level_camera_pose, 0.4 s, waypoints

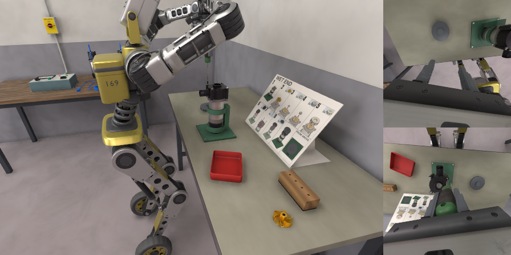R 69 167 974, 0 100 -1, -49 1 87, 33. L 35 197 1194, 0 100 0, -14 0 -99, 58. Base. Camera 565, -1 49 87, 100 2 0
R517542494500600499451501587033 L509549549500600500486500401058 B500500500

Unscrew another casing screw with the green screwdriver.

R517540494500600500443500582023
